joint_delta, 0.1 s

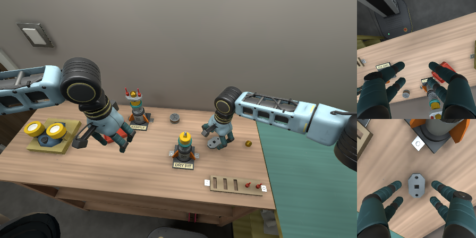R joints 78 23 -102 79 82 -71 11, 500 -83 895, 0 0 -100, 67 74 0, 57, tips 19 -37 131, 19 37 131, -19 36 131, -19 -37 131. L joints 99 72 -99 136 91 -87 -40, 346 231 1055, 0 0 -100, 23 97 0, 46, tips 19 31 131, 19 -31 131, -19 -31 131, -19 31 131. Torso joints 790. Base. Camera 128 13 1482, 60 9 -79, 15 -99 0

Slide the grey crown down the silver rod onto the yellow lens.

R476488492473485523497501t500500500i500500500m500500500r500500500 L500500500500500500500499i500500500m500500500r500500500 B500500500
